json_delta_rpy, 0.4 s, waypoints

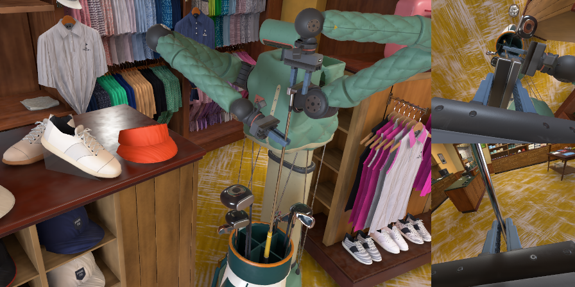R 500 388 1417, -10 95 -28, 99 10 0, 11. L 477 392 1609, 0 0 -100, 11 -99 0, 36. Camera 1481 1075 1996, -61 -65 -46, -74 67 5

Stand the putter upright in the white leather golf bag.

{"right": {"position": {"x": -0.1, "y": 0.0, "z": 0.6}, "rotation": {"roll": -0.1, "pitch": 0.1, "yaw": 0.0}, "grip": 0.37}, "left": {"position": {"x": 0.0, "y": -0.4, "z": 0.3}, "grip": 0.23}}
